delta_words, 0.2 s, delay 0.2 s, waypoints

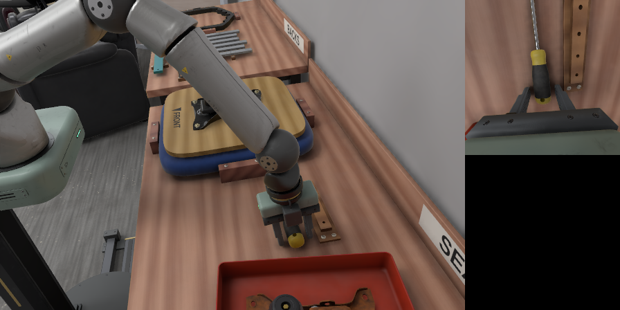R 62 603 537, 12 99 1, 98 -12 13, 50. Base. Camera 624, -7 58 81, 99 11 0

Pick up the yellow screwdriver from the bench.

R left 1 down 3 ccw 1 close 40 B500500500
